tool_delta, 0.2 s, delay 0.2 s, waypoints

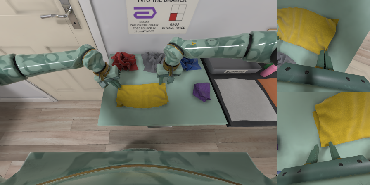R 142 475 338, 1 100 0, -100 1 -7, 33. L -111 475 313, 35 94 0, -93 35 -5, 2. Base. Head 0 60. Camera 1271, 0 87 50, 100 0 0

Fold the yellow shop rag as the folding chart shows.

R500500523500500500500 L500500500499500500501 B500500500 E500504
